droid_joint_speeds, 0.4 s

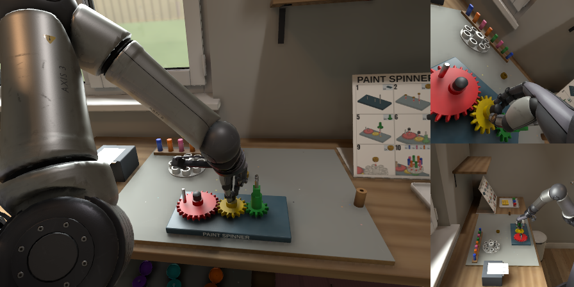R joints 141 -8 -61 139 116 -43 -110, 312 -406 78, 0 0 -100, 80 -60 0, 15, tips 13 23 104, 20 50 105, 5 50 105, -8 34 54. Torso joints 694. Base. Camera -146 -245 435, 87 -25 -43, -30 -95 -6

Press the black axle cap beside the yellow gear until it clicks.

[-0.03, 0.02, 0.01, 0.00, 0.05, -0.01, -0.03, 1.00, 0.000, -0.002, 0.002, 0.000, 0.000, 0.000, 0.000, 0.001, 0.001, 0.000, 0.000, -0.002, 0.000, 0.000, 0.000, 0.000]
